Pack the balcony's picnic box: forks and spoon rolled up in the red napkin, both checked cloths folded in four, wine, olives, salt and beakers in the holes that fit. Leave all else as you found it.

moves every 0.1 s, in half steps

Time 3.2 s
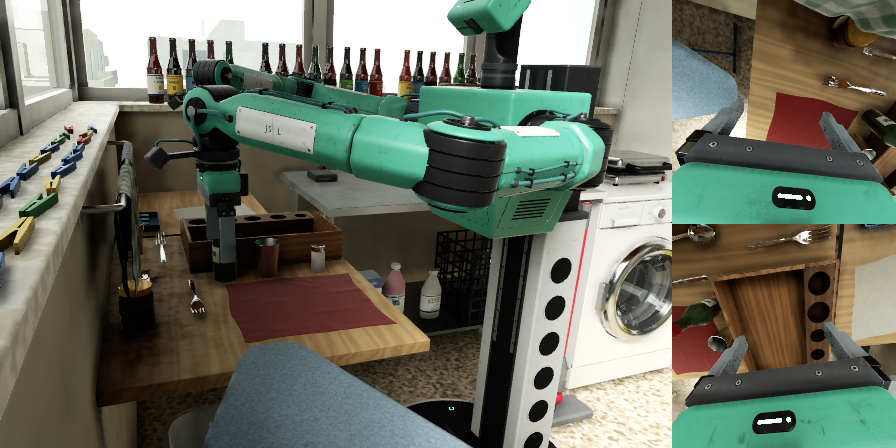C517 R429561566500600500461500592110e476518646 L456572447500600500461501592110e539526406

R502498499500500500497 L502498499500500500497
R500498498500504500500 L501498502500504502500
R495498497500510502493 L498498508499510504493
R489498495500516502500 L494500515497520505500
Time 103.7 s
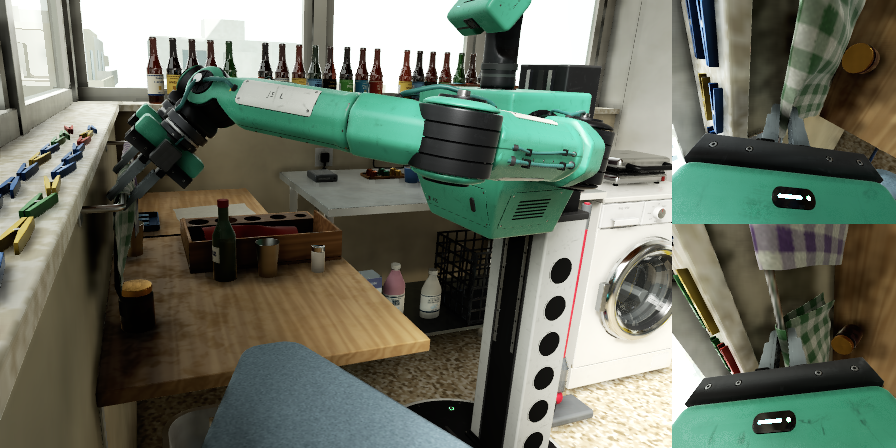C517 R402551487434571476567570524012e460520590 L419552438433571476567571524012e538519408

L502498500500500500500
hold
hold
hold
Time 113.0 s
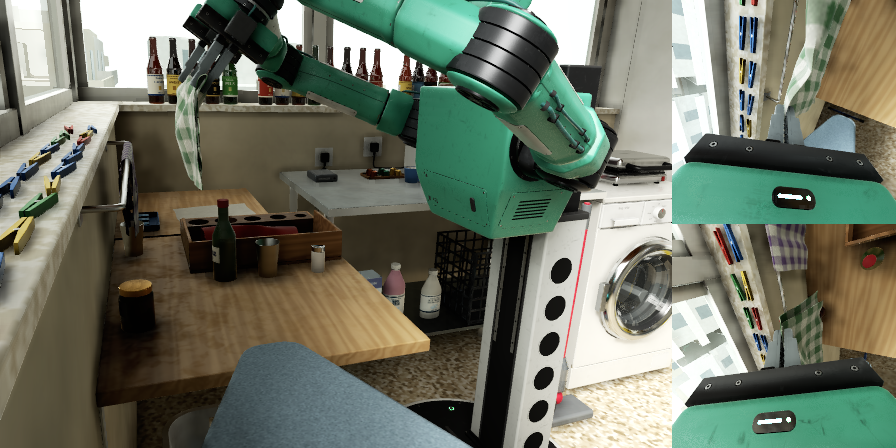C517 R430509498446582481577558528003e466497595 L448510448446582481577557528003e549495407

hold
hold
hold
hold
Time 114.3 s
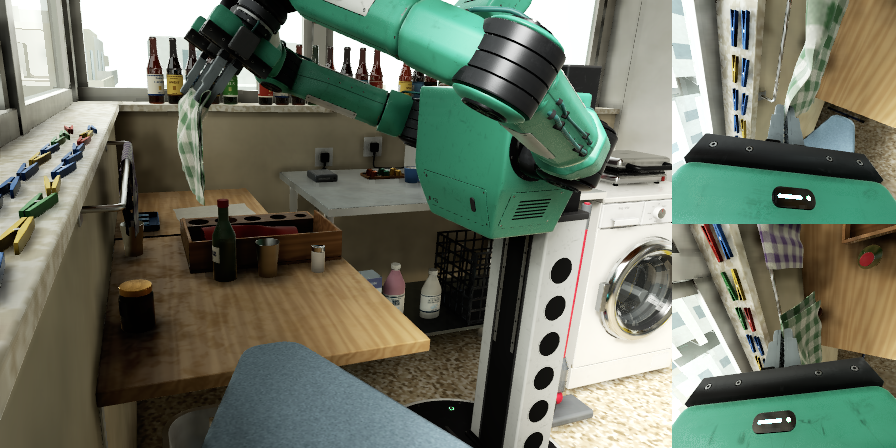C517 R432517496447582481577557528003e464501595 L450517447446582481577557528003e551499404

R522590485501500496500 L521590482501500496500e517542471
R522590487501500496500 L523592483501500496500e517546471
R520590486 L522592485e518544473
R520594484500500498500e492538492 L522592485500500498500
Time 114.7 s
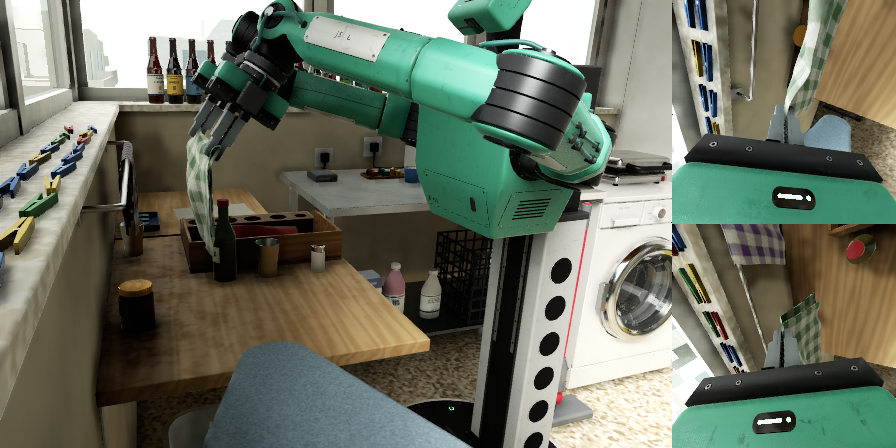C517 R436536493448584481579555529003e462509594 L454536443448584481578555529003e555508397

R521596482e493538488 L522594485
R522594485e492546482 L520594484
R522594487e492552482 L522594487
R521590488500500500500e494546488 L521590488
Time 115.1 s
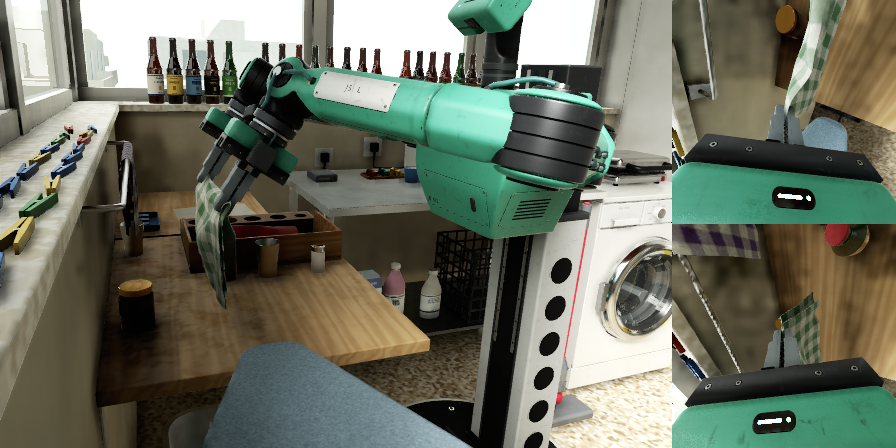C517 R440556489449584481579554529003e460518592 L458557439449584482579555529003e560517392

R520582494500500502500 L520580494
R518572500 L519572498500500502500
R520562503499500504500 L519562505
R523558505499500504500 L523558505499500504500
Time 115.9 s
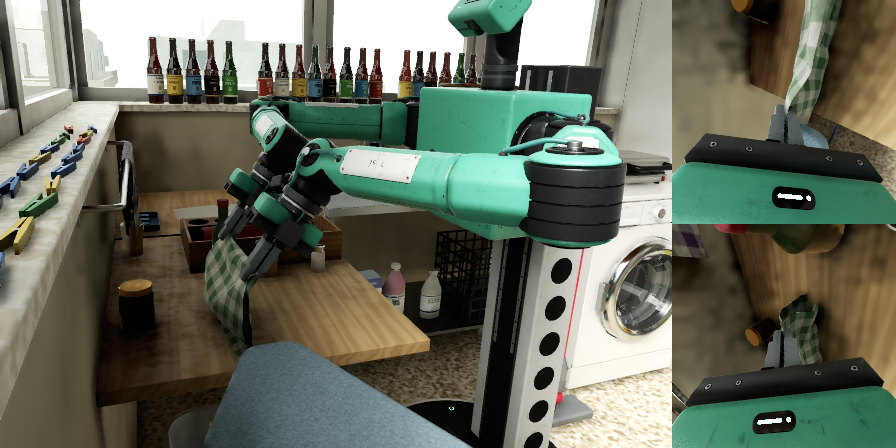C517 R450584490445581480576559528003e459531592 L468584440445581480576559527003e567531388

R545540517499502506500e500526498 L545540519497500505500e505506497
R549538518498500508500e500530498 L549538518497500505500e515522495
R549538520498500508500 L549536518499500506500
R547536517499500506500 L547536517499500506500
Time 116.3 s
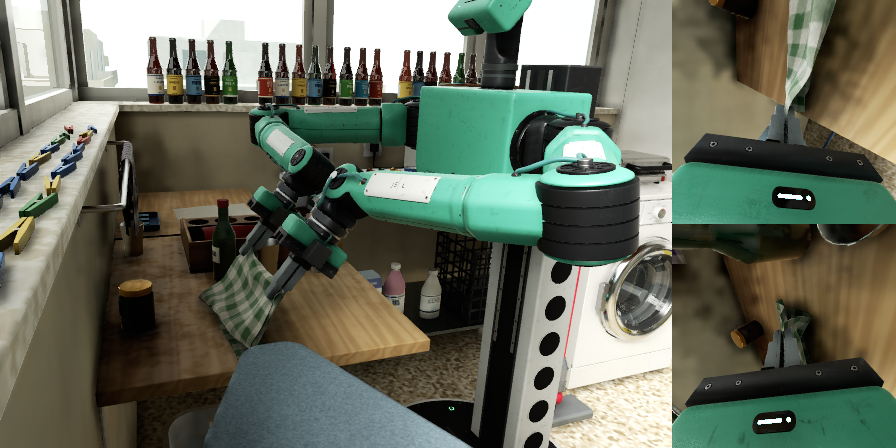C517 R460592493441578479573563527003e460537591 L478592444441578479573562527003e571536386

R545532517499500506500 L545534517498500508500
R545532519497500505500 L545532519496500507500
R545532519496500507500 L543530518497500505500
R543530516498500508500 L543530518497500505500
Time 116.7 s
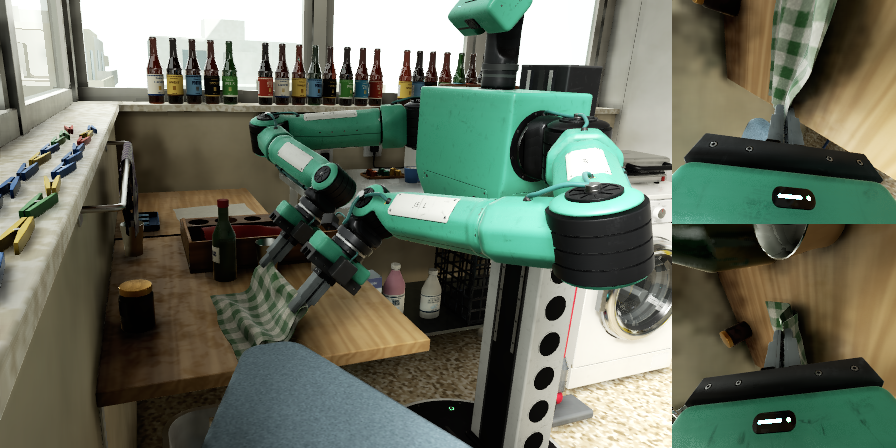C517 R469599497437575477570567525003e460542590 L487599447437575478570566525003e574541385

R543528516499500506500 L543528516499500506500
R542526516499500506500 L542526516498500508500
R540524515497500505500 L540522515e508518502
R538520515497500505500e503502478 L538520515497500505500e506516501
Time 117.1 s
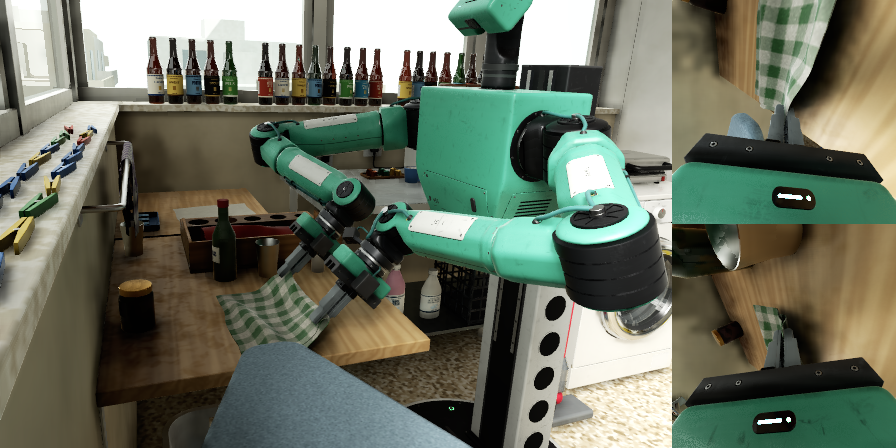C517 R477605500434571476567570525003e461547587 L496605450434572477567570525003e578547385

R536518512499500506500e499482471 L534518514497500505500
R534514512499500506500e500472463 L534516512499500506500
R532514512499500504500e503474462 L532514512499500506500
R530512511499500504500e502476464 L530512511
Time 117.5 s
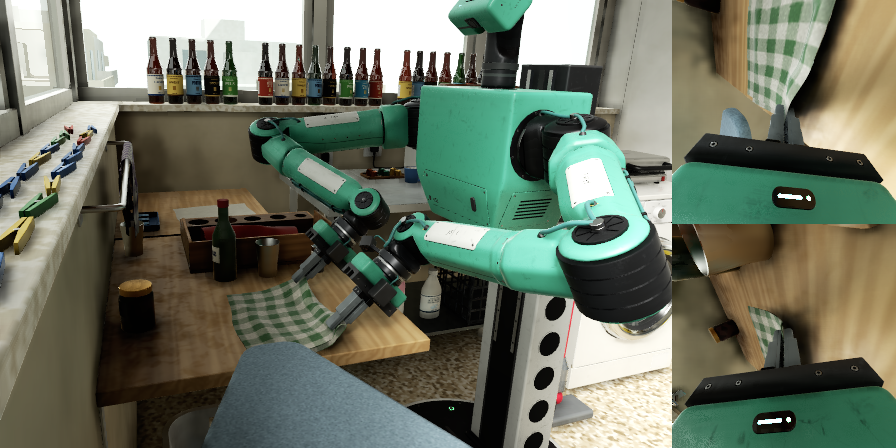C517 R485609503432569475564573524003e461543580 L503609453431568476564573523003e580550385

R522508509e503476468 L522508509497498503500
R517504508500500502500e504480474 L515504508
L509500506
R505500503
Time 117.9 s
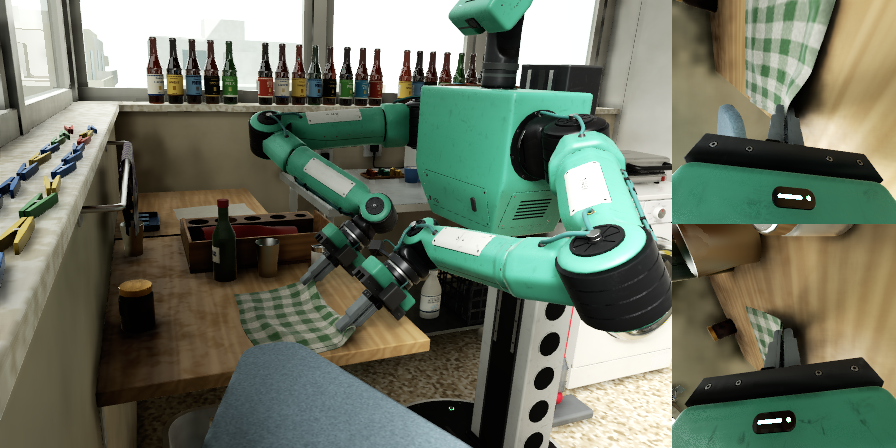C517 R488610504430567475563574524003e462539575 L506610454430567474563574523003e580552385

hold
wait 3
R500498502
R499498504
R499498504498500501500
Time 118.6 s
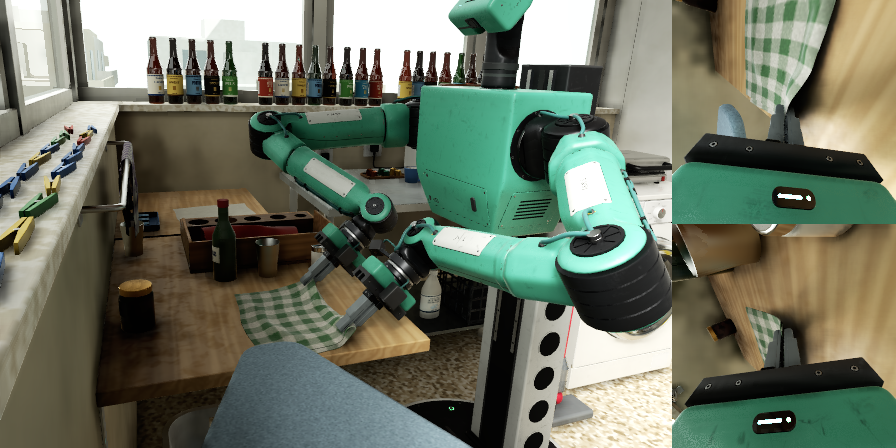C517 R488610504431567475563574524003e462539575 L506610454431567474563574523003e580552385

hold
hold
hold
R503496505500500498500 L503496503500500498500
R506492508503500495500 L507492504501500496500
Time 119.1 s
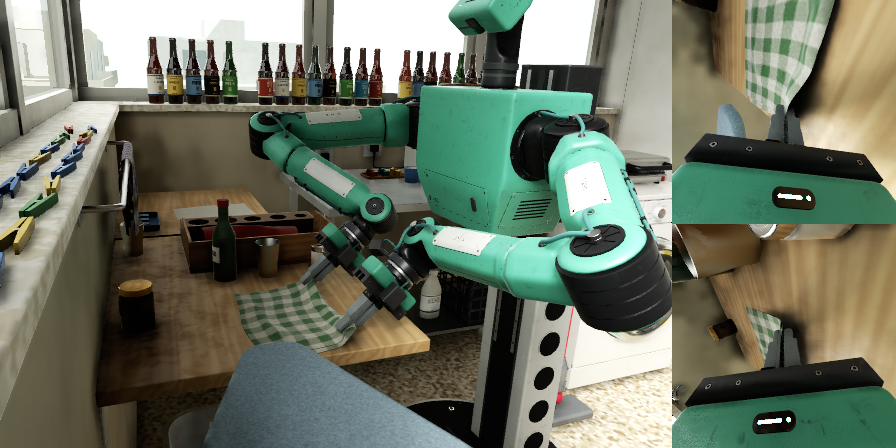C517 R488610504431567475563574523003e461539575 L506610454431568475563574523003e580552385

R509488512504500491500 L511488505504502493500
R513488513503500488500 L515486506504502491500
R515490514503500488500 L521490507505500489500
R517496514505500489500 L522496509503500486500
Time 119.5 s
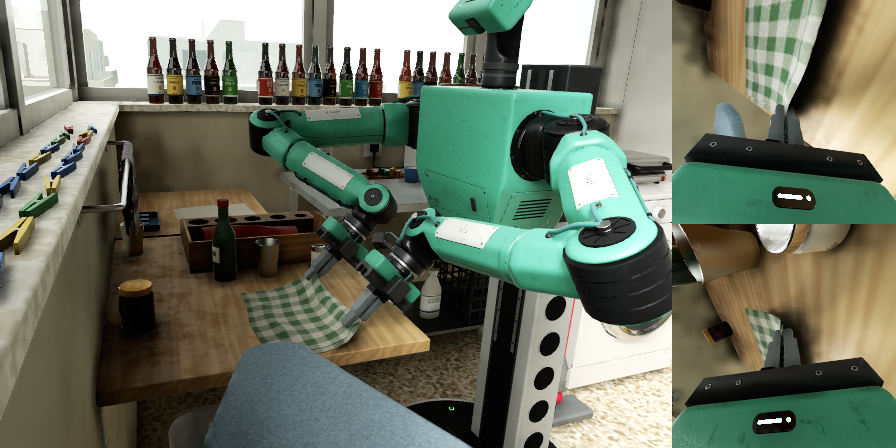C517 R490608506436573476569568525003e461538578 L509608455435573477568569525003e581550384

R519498515505500489500 L521500509503500486500
R522502513505500489500 L521500509505500489500
R520506513505500489500 L521504507504500491500
R519508508502500490500 L519508506502500490500
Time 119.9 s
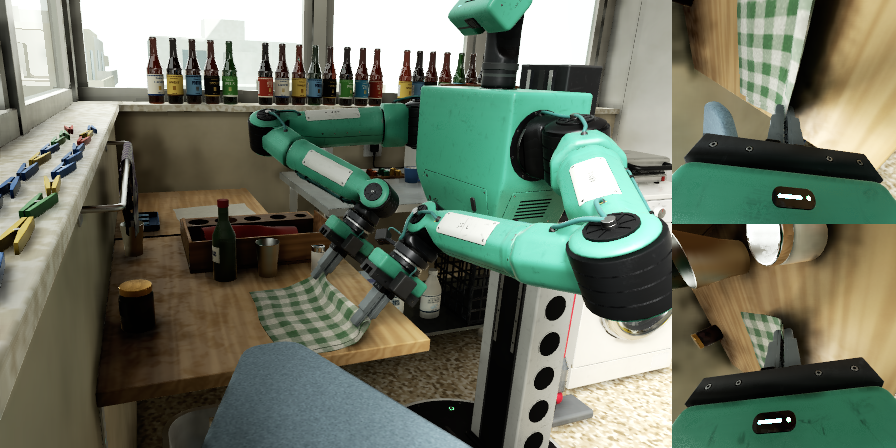C517 R494608509441578479573562527003e461538580 L513608456441578479573563527003e582549384

R513508505501500494500 L515510506502500492500
R509508504501502496500 L509508506
R505506503 L505504503500500498500
R503502503500500498500
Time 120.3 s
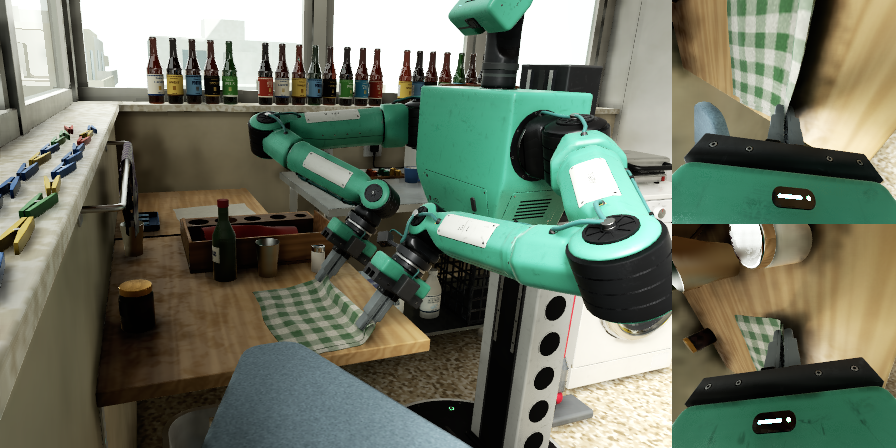C517 R496610509445581480576559527003e461540580 L516610457445581480576559527003e582549384

hold
hold
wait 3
L499498504
hold
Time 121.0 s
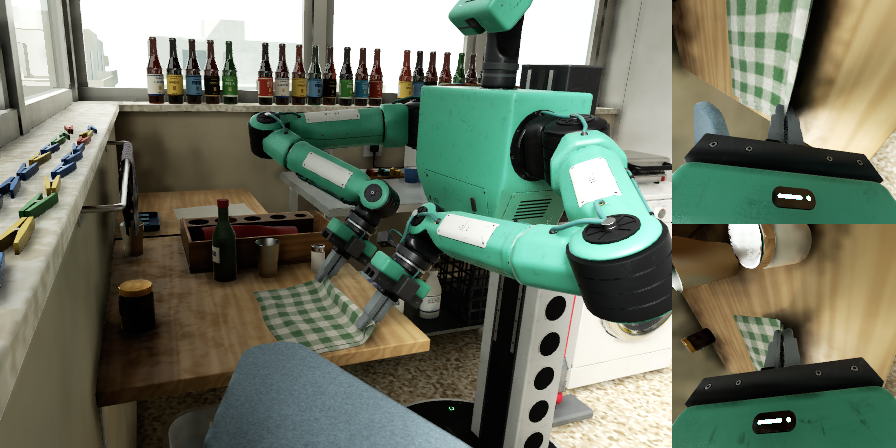C517 R496610509445581480576558528003e461540580 L515610457445581480576559527003e582549384

L501498502
hold
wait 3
L501500504
R504500501500500500512 L501500504500500500512
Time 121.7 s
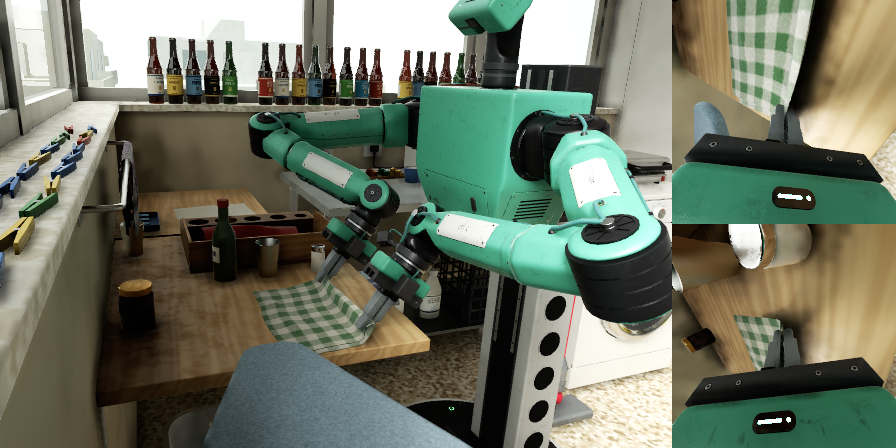C517 R496610509445581480576558528003e461540580 L515610457445581480576559527003e582549384

L503500505
R505498503500500500515 L505498503500500500514
R509498504501500496500 L509498504501500494500
R515500506502500490500 L515498508505500489500
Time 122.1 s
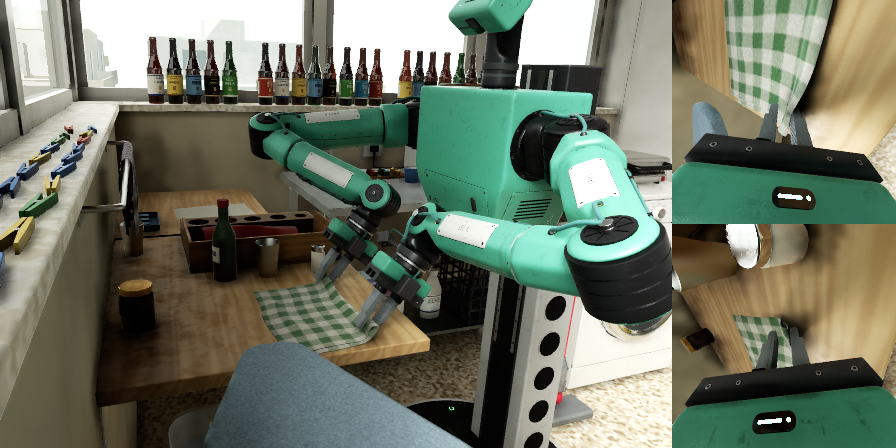C517 R497610510446582481577557528018e461540580 L516611457446582481577558528018e582549384

R519502508506500485500 L519500508506500485500
R520502511506500483500 L522502509506500483500
R524502512506500481500 L522502509506500483500
R526502512506500481504 L524502512506500481504e492484500
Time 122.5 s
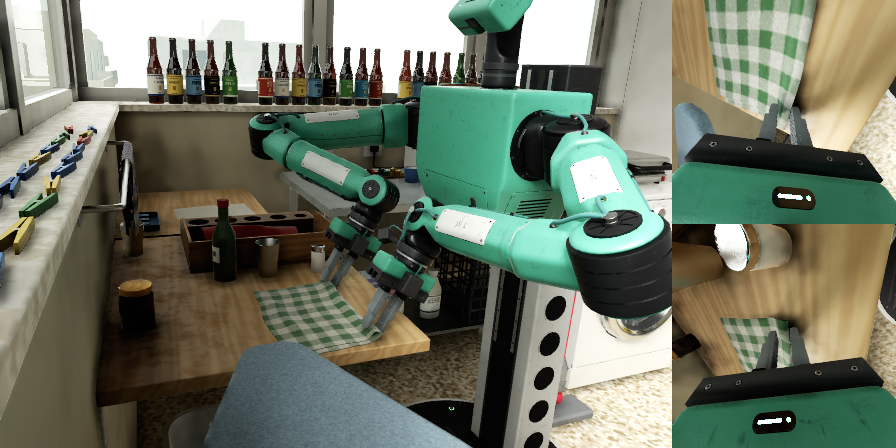C517 R502611511456588484583547530018e461541582 L520611459456588484583547530018e582548384

R524496510506500481500 L526498512506500481500
R522490509506500483500 L524490510506500483500
R519480508506500483500e497484512 L519478508506500483500
R513472505506498483504 L513470505506502483504
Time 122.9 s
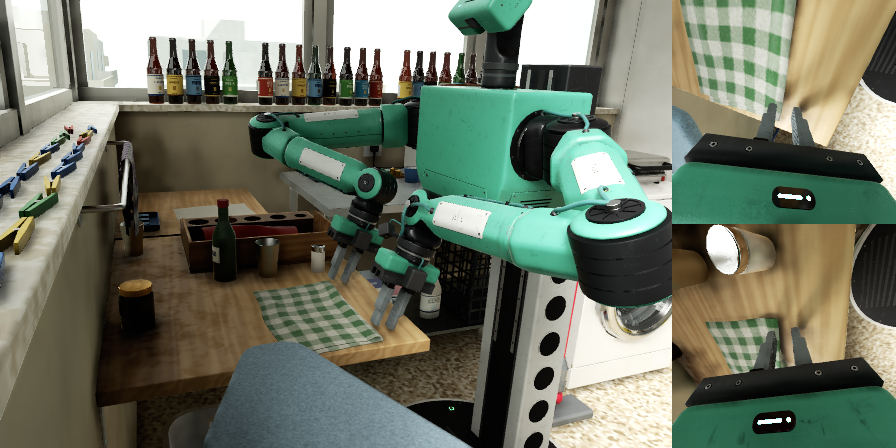C517 R506609513468594489588534532022e460540584 L525609460468594489588534532022e581544383

R506468501505492487500 L504468501504506484500
R502470500506486491503 L497470493501512488503
R499464498508478492500 L491464488499522487500
R497458495511472490504 L488458483497530485504
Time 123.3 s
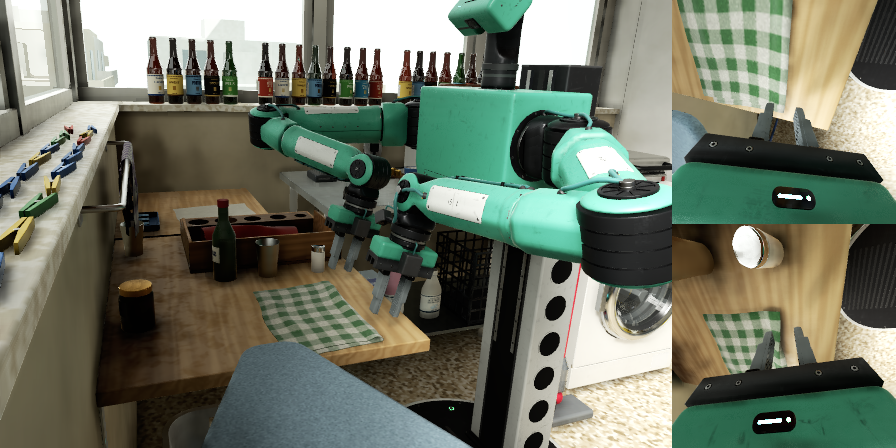C517 R506603513476597491587525542029e460535587 L525603459477597492594525524029e582538382

R497456495513468489500 L484456482497532485500
R497460497513468489500 L482460481497532485500
R495466497511468490500 L482466481499532485500
R495472497509470490503 L480470481499534487503
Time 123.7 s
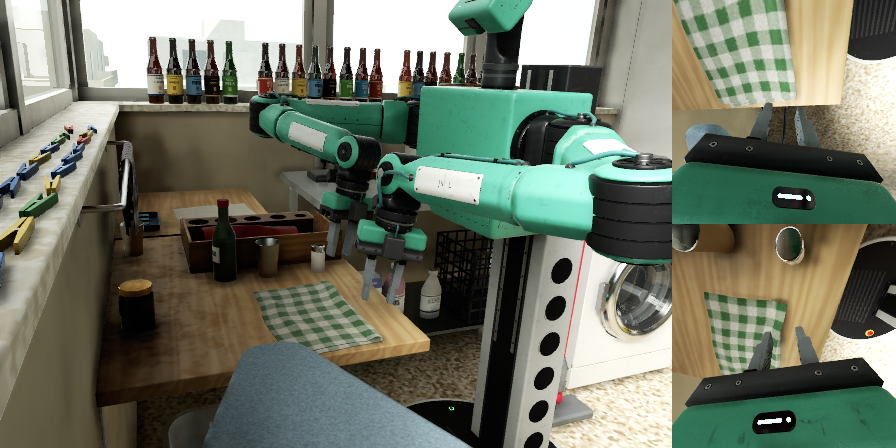C517 R505595511486599495577514563033e460528589 L521595455486599496599514501033e582532382

R493474496506470491500 L478472480498534489500
R493474496506470491500e500494510 L476476480500536490500e496480501
R491478496504470493500e503486505 L474478480500536490500
R491480496504472493503 L472480479500534492503
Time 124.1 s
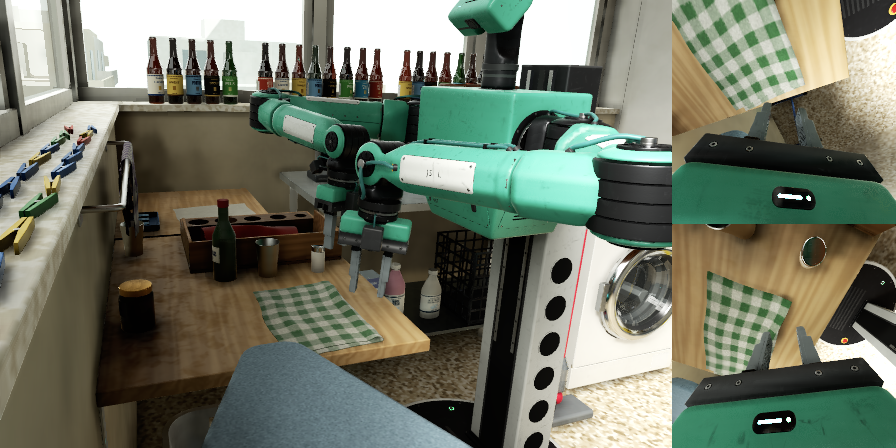C517 R504590510493600497562507578036e460525591 L515590450493600499597506476036e582528382

R491482496506472493500 L472482479500534492500
R491486496506472493500 L472484479500534492500
R493490496504476493500 L475490484500528492500
R494494499503484495500 L482494490501520496500
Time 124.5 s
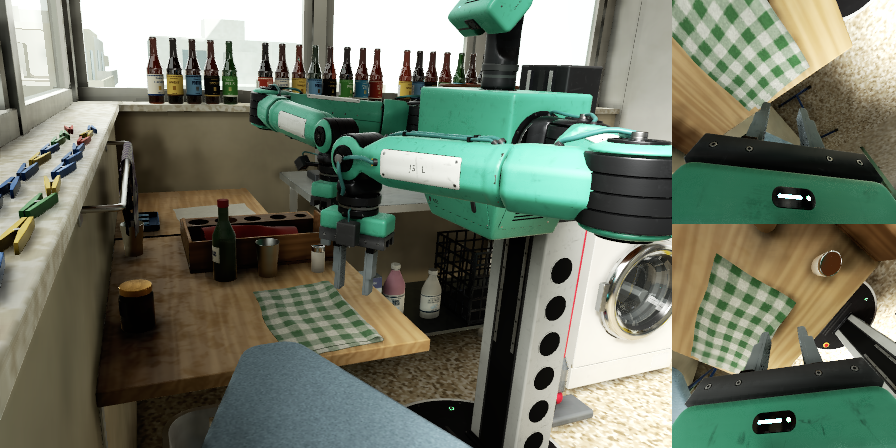C517 R502587509498600499547501588039e460524591 L510587446499600500590501456039e579527383

R498498501500492498500 L491496496500510498500
R502498500500496500500 L498496500500504500500
R501498502
hold
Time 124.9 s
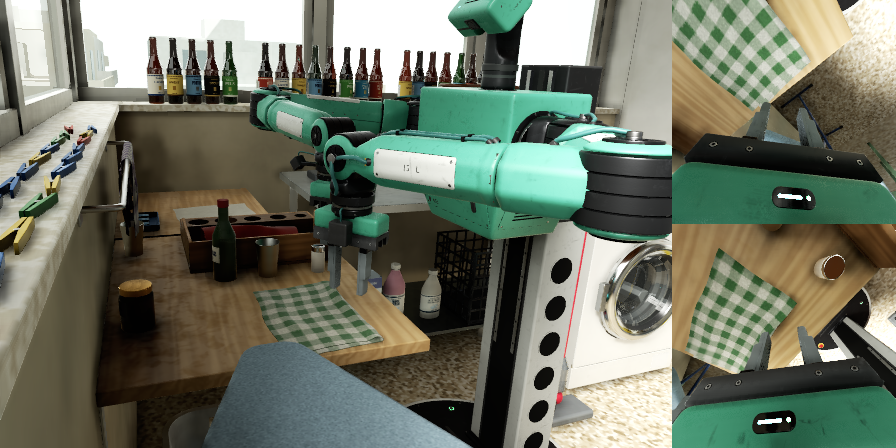C517 R501587508500600500542500591039e460524591 L508587445500600500587500450039e578527383

R502500500
R512500484500494500500 L494500501500506500500
R520500466500486500500 L486502497500512500500
R532502444500474500500 L479506495500520500500
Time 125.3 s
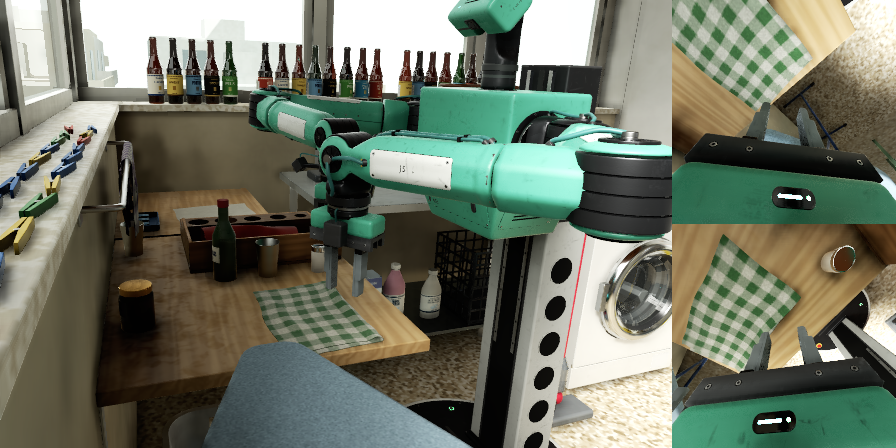C517 R503587503500600500536500593039e460525587 L506587444500600500583500445039e577527384

R539506429500468500497 L472510496500524500500
R542510424500464500500 L470514495500528502500
R540512425498464500500 L474514498500528502497e480500508
R537516430498464500500 L476516498501528502500
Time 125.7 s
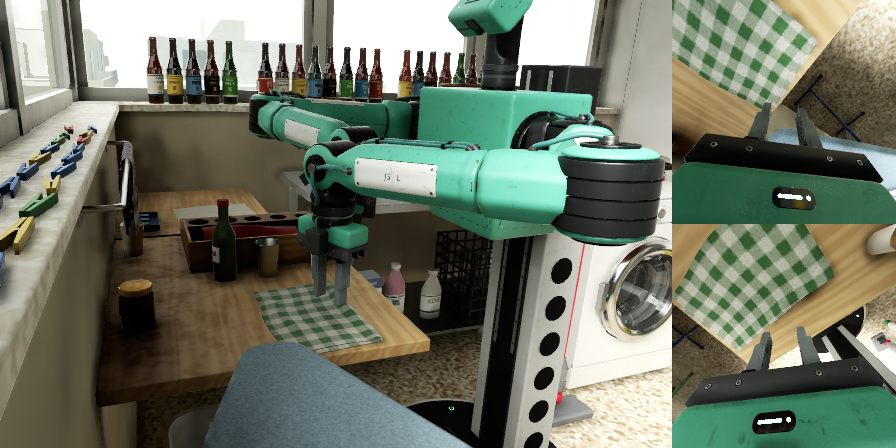C517 R512590487500600501510499599036e463527568 L500591443500600501571501429036e573528385

R531518435498466500500 L477516501502528500500
R529518439500464500500 L481520502500530500500
R526520440500466500497 L481522502500528502500
R525524444500472502500 L485524503500524502500
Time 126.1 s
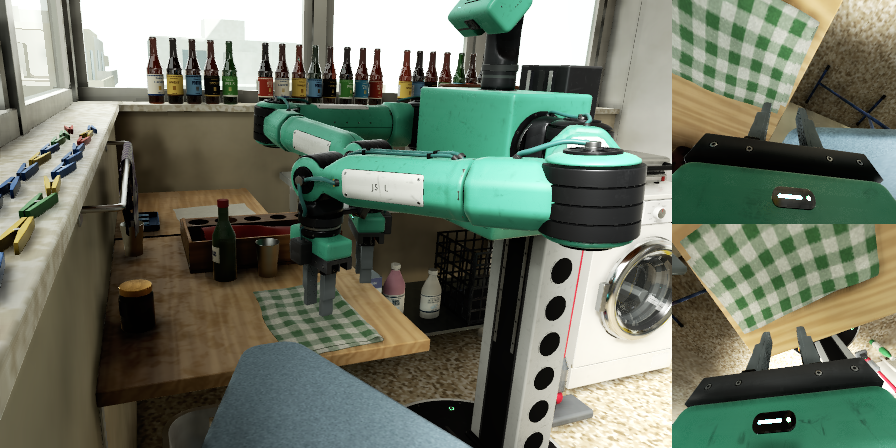C517 R517594474500600501486499599032e468530554 L496595442500600502555502416036e570530386

R520526449500478502500 L489526504501520502500
R515530452500482500500 L490528506501518502500
R509536451500486500500 L490532506502518500500
R505542454500486500500 L490536506500518500500
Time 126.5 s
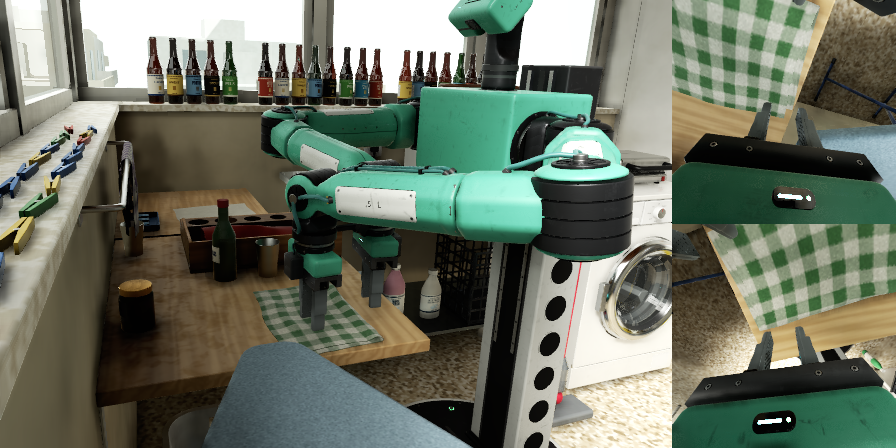C517 R520600464500600502474498597033e473534543 L494601443499600503544503410036e568534387

R500542457500486500500 L492538506500516502500
R499536467500490500500 L496534507500514502500
R499528477500492500500 L499524506502510500500
R498514489 L501510504500506500500
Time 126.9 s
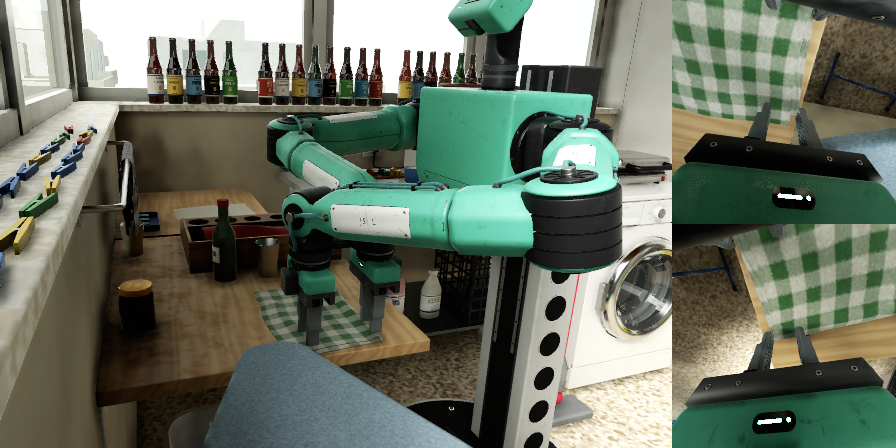C517 R519609456500600502466498594033e477538537 L492609444499600504534504406036e567537388

hold
hold
L500498502
hold
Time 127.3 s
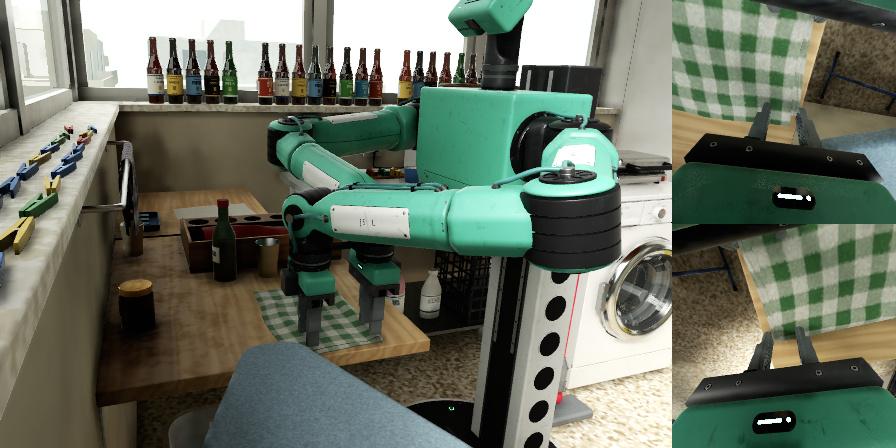C517 R519609456500600502466498594033e478539537 L492609444499600503534503406036e567537388

hold
R501508504 L501508502
R501516506 L501516502e498504501
R501518506501500502500 L501518502e495504503
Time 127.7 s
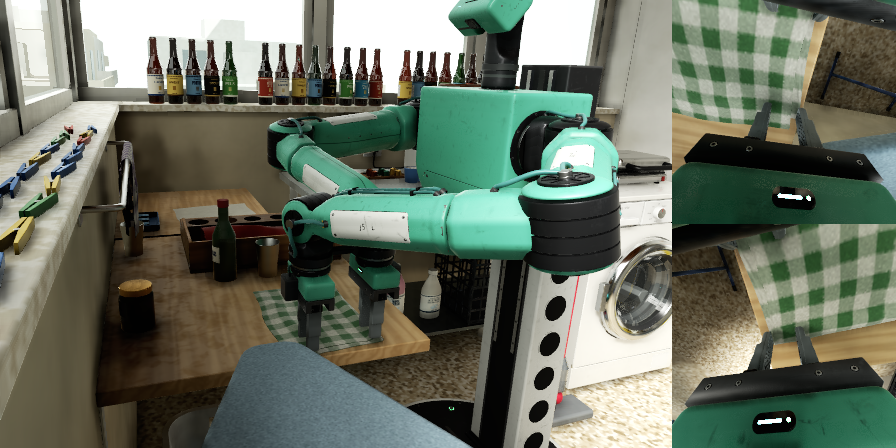C517 R519611457499600502466498594033e478540537 L492611444499600503534503406036e566538388

R500514502 L500512502
R501510502500500500500 L501510502
R501506502 L501508502
R501504502
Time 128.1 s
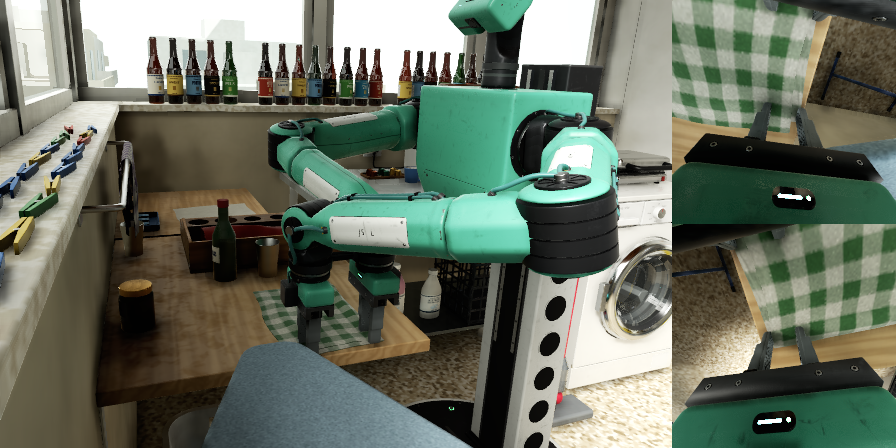C517 R519613457499600503466497594033e478541537 L492614444499600503534503406036e566539388

R501502502500500500497 L501502502
R501504502500500500490
hold
R500502502500500500510
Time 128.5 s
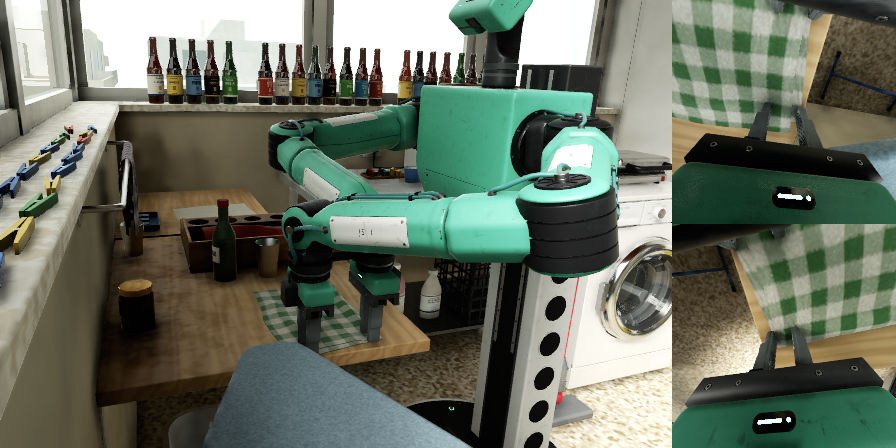C517 R519613456499600502466498594023e478541536 L492614444499600503534503406036e566539388

hold
hold
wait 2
R501502504502500500495 L501502504502500500495
R501502506 L500502508
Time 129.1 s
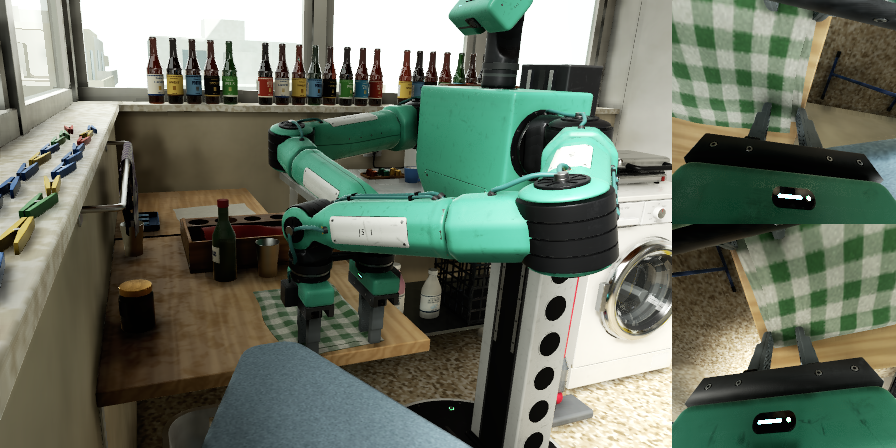C517 R519613457499600503466497594028e478541536 L492614444499600503534503406031e566539388

R498502508502500500496 L498502508502500500495
R498502510 L498502510504500501500
R498502510502500500495 L500502508504500501495
R498502508 L500502508
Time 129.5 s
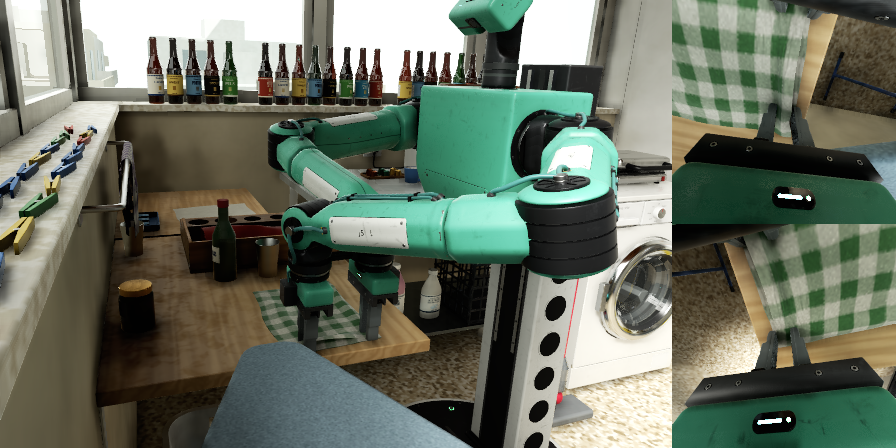C517 R519613458499600503466497594019e478541537 L492614445498600505534505406022e566539388

R498502508503500503496 L500502508502500500495
R498502508 L500502508
R498502508502500500496 L500502508502500500495
R498502510502500500500 L498502508504500501500
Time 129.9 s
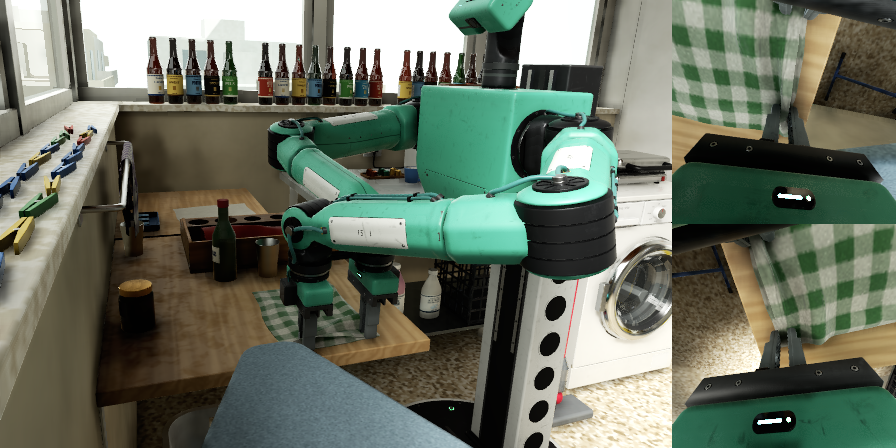C517 R519613458498600505466495594012e478540537 L492614446498600506534506406012e566540389

R498502510502500500497 L498502510504500501497
R498502510504500501500 L498502508
R498502508504500501497 L500502508502500500497
R500502508 L500502508
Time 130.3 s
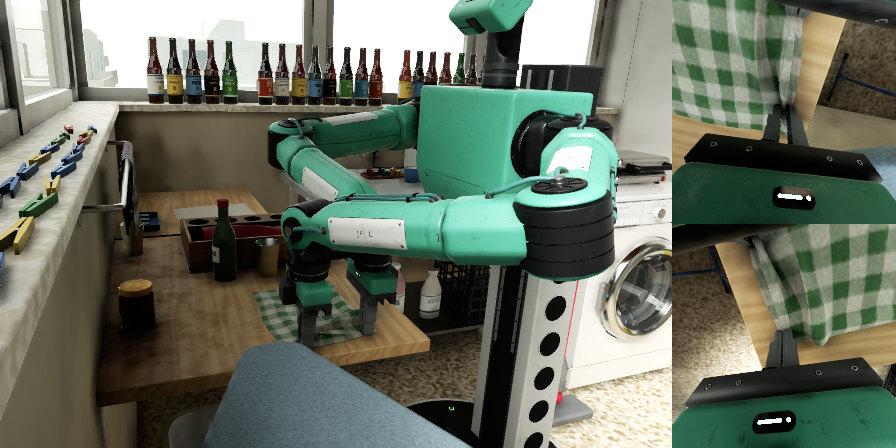C517 R518613459498600506466493594000e478540537 L491614447498600507534508406010e565540389

R501502506500500500506 L501502506502500500497
hold
hold
R501502504502500500497
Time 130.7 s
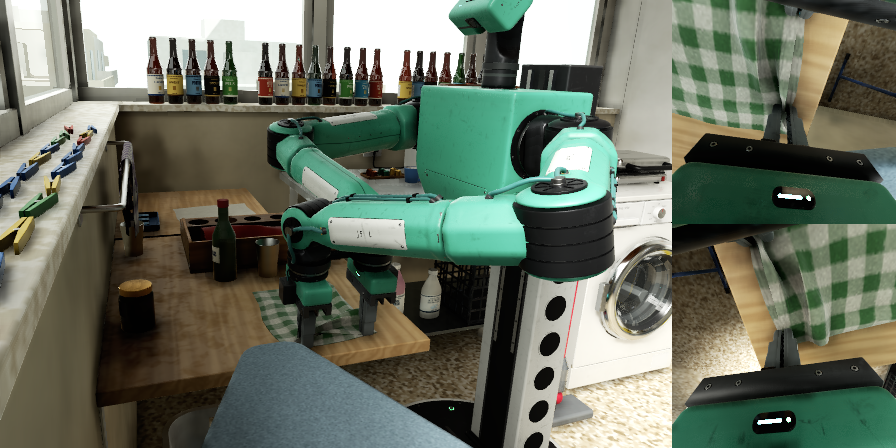C517 R518613460498600506466493594002e477540537 L491614448497600508534508406010e565540389

hold
R501502504500500500500
hold
hold
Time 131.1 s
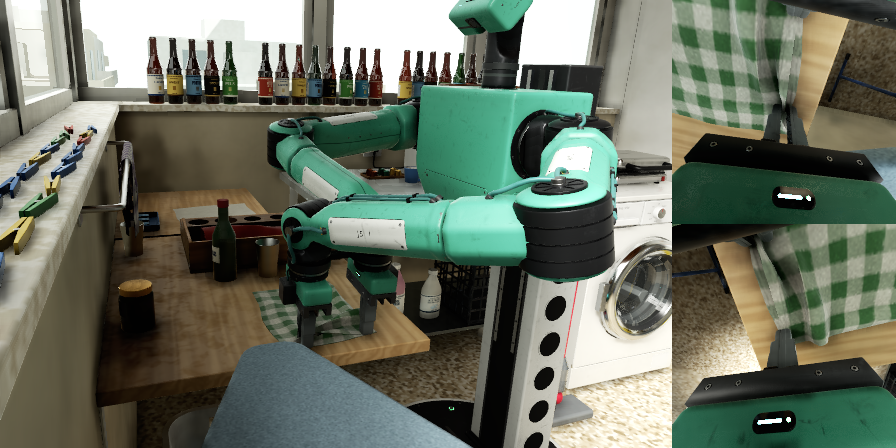C517 R518613460497600506466493594000e477540537 L491614448497600508534508406010e565540389

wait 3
R501494504498500500500
R499486504496500499520
R498478508494500499500
R498472510493500496540
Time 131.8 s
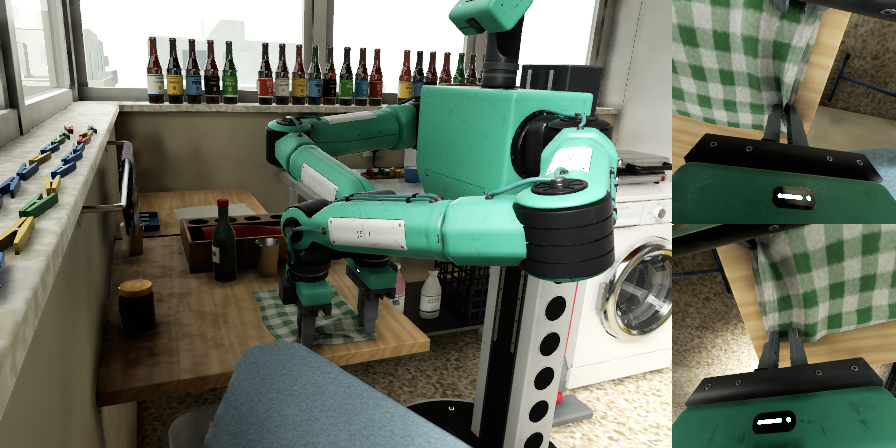C517 R518611460498600504466495594020e476539539 L491614448497600508534508406010e565540389

R497476512493500496500
R497484512494500499500
R498494510
hold
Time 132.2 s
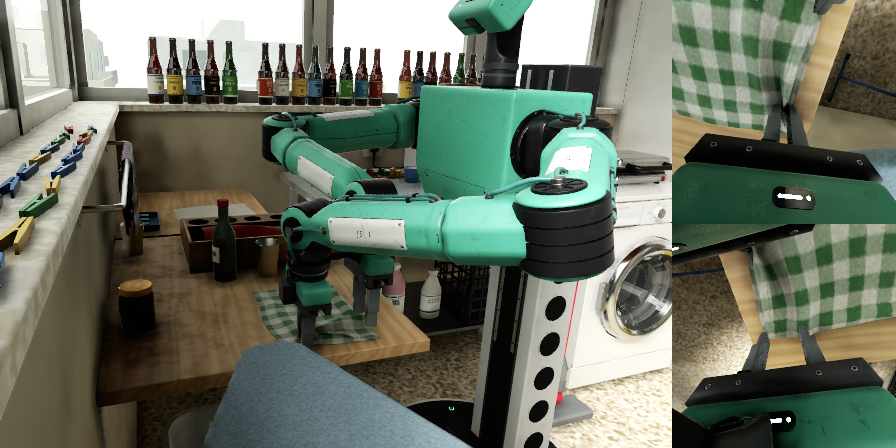C517 R517608462499600500466500594043e474538543 L491614448497600508534508406010e565540389

hold
hold
R500508498500500500497
R499516494
R499520494
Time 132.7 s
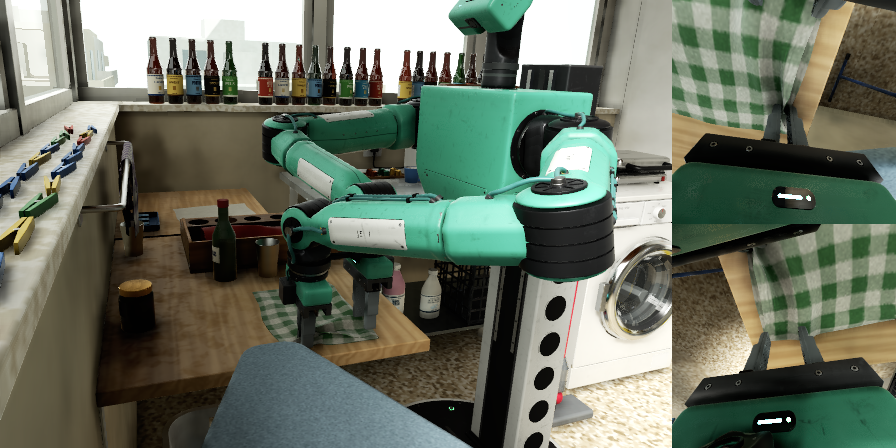C517 R517610462500600500466500594040e474539542 L491614448497600508534508406010e565540389

R499518498
R500516502
R501512504
R501508502
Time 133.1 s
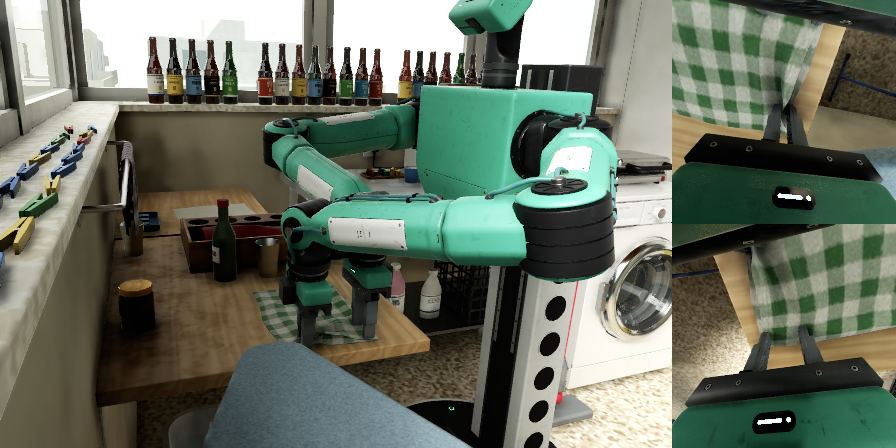C517 R517613461500600500466500594040e474541542 L491614448497600508534509406010e565540389

hold
hold
R501504502500500500495
R501504504
R498502508500500500495
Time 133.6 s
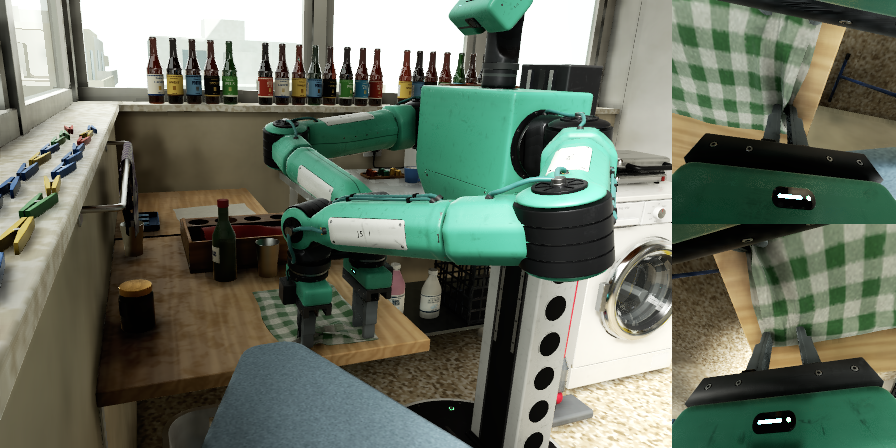C517 R517613461500600500466500594035e474541542 L491614448497600508534509406010e565540389

R498502510
R498502510500500500495
R498502508
R498502508502500500495
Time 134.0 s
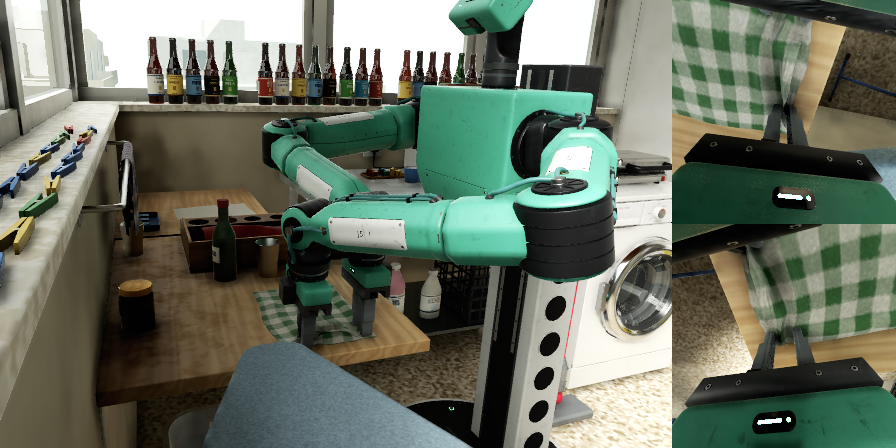C517 R516613462500600499466501594026e474541543 L491614448497600508534509406010e565540389

R498502510
R498502510500500500495
R498504510
R498504510500500500495
